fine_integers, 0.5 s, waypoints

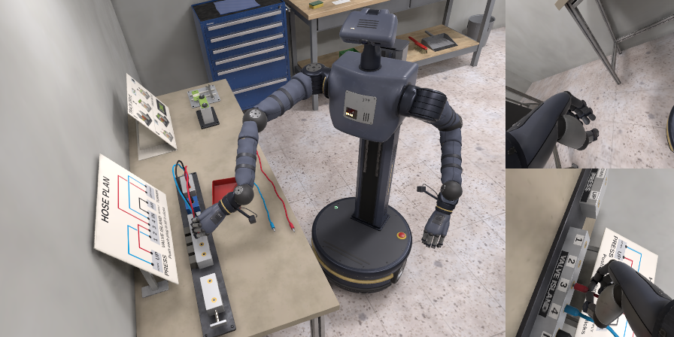R 798 -280 935, 24 -83 -50, 96 27 1, 0, tips 17 38 107, 19 54 108, 7 44 65, -10 42 58, -22 41 52. L 201 363 659, 0 0 -100, -100 0 0, 15, tips 15 -32 124, 21 -62 125, 4 -62 126, -12 -63 122, -28 -65 109. Base. Camera 1255 518 1936, -53 -53 -66, -61 78 -13
79757,-27955,93511,13205,17441,-7570,0,1709,3822,10700,1874,5390,10846,657,4447,6458,-1015,4218,5773,-2181,4062,5212,20074,36325,65870,22213,-22212,21,1505,1507,-3172,12421,2100,-6177,12546,410,-6177,12563,-1246,-6283,12170,-2771,-6488,10919,0,0,0

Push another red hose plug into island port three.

79801,-28037,92783,13174,17526,-7623,973,1695,2943,10675,1718,6445,10740,660,4360,7454,-1013,4029,6584,-2081,3862,5911,20119,36320,65892,22211,-22204,2,1524,1544,-3105,12479,2098,-6168,12548,411,-6192,12570,-1250,-6298,12176,-2768,-6517,10903,-4,0,3
